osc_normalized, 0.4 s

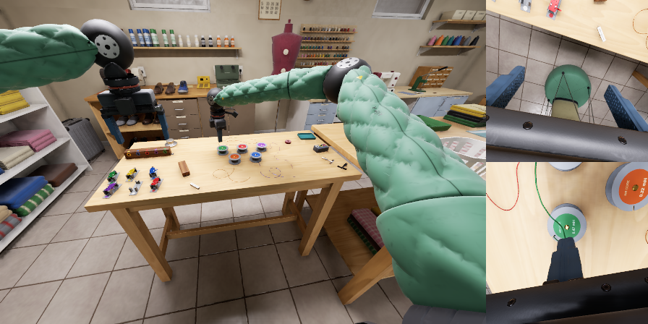R 924 -87 82, 0 0 -100, -99 -13 0, 0. L 623 155 271, 0 0 -100, 0 -100 0, 110. Camera 150 -19 479, 79 -20 -58, -24 -97 0

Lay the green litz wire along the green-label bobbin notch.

[-0.054, -0.108, -0.029, -0.003, 0.002, -0.316, 1.00, 0.000, 0.000, 0.000, 0.000, 0.000, 0.000, -1.00]
